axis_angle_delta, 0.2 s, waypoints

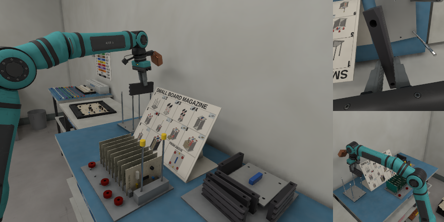R 817 49 274, 18 -2 -98, 11 99 0, 20. Base. Camera 120 -718 463, 72 61 -32, 66 -75 4

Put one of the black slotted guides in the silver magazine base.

position: -0.1 0.0 -1.2; gripper: 1.0
